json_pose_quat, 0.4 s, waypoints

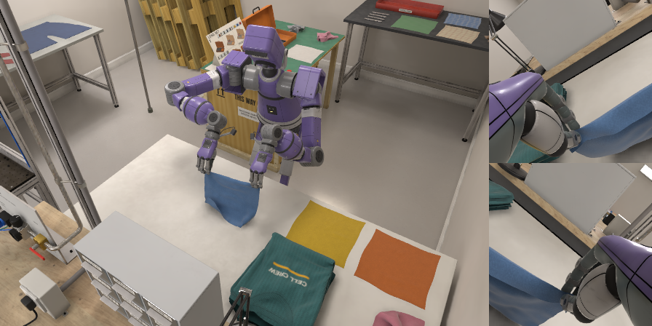R 566 -95 981, 22 1 -98, 97 2 22, 0, tips 16 42 122, 20 56 124, 4 56 123, -12 54 121. L 560 123 982, 22 1 -98, -97 -2 -22, 0, tips 16 -43 123, 20 -57 125, 4 -58 124, -13 -54 122. Base. Camera 1565 534 2067, -68 -31 -67, -40 92 -2
{"right": {"position": [0.566, -0.095, 0.981], "rotation": [0.078, 0.695, 0.711, 0.080], "gripper": 0.000, "thumb": [0.016, 0.042, 0.122], "index": [0.020, 0.056, 0.124], "middle": [0.004, 0.056, 0.123], "ring": [-0.012, 0.054, 0.121]}, "left": {"position": [0.560, 0.123, 0.982], "rotation": [0.081, -0.710, 0.695, -0.077], "gripper": 0.000, "thumb": [0.016, -0.043, 0.123], "index": [0.020, -0.057, 0.125], "middle": [0.004, -0.058, 0.124], "ring": [-0.013, -0.054, 0.122]}, "base": [0.000, 0.000, 0.000]}

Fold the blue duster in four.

{"right": {"position": [0.549, -0.095, 1.042], "rotation": [0.118, 0.689, 0.705, 0.119], "thumb": [0.016, 0.047, 0.120], "index": [0.020, 0.052, 0.122]}, "left": {"position": [0.543, 0.121, 1.042], "rotation": [0.121, -0.704, 0.690, -0.117], "thumb": [0.016, -0.051, 0.120], "index": [0.021, -0.051, 0.123], "middle": [0.004, -0.055, 0.123], "ring": [-0.013, -0.053, 0.122]}}
